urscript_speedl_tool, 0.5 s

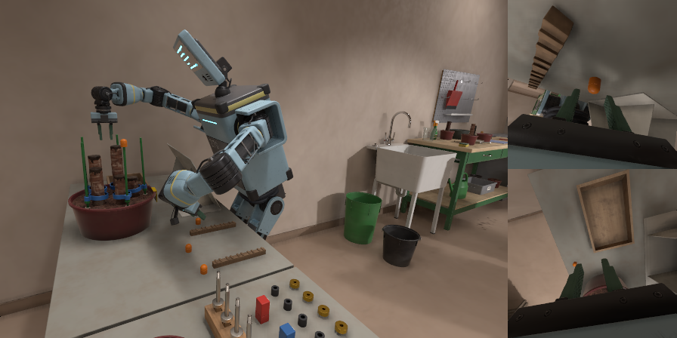R -718 229 1365, 0 100 0, 87 0 49, 34. L -215 502 1095, 36 71 61, -86 -1 51, 46. Base. Camera 1301, 1 25 97, 100 -4 0

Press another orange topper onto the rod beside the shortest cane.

speedl(in_tool([0.000, 0.000, 0.000, 0.00, 0.00, 0.00]), a=5) # right
rq_move(177) # right
speedl(in_tool([0.020, -0.001, 0.020, 0.00, 0.00, 0.00]), a=5) # left
rq_move(148) # left
set_base([0.000, 0.000, 0.000])
